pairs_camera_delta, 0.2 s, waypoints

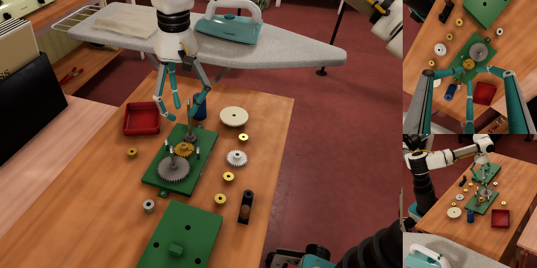R -49 -54 661, 1 72 70, -98 -13 14, 36, tips 0 -24 199, 21 12 199, -21 12 200. Camera 598, -1 -71 -70

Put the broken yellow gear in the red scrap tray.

position x=+0 y=-3 z=+17 rotation rx=+0.3 ry=-0.5 rz=-0.4 grip=-1 thumb thumb_x=+0 thumb_y=+0 thumb_z=+0 index index_x=+0 index_y=+0 index_z=+0 middle middle_x=+0 middle_y=+0 middle_z=-1
